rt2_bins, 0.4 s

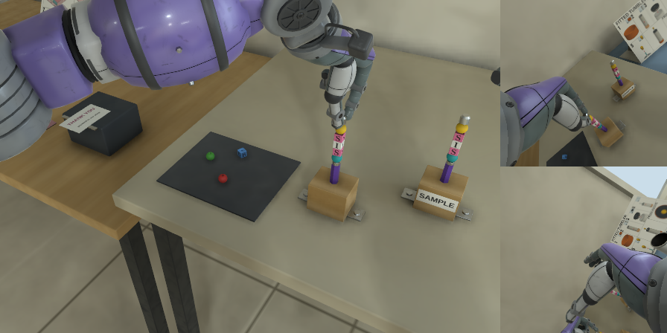R 488 -339 334, 78 61 12, 62 -78 -10, 96, tips 15 -12 123, 21 106 124, 4 106 125, -13 107 122. L 639 -162 166, 2 -1 -100, -93 38 -2, 0, tips 15 -36 124, 16 -57 125, 6 -43 72, -10 -40 63. Camera 130 -214 500, 72 26 -64, 32 -95 -3

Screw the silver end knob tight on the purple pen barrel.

0 128 128 128 128 128 128 0 128 128 128 128 128 128 128 128 128 128 128 128 128 128 128 128 128 105 255 127 134 131 127 124 130 128 128 124 128 128 126
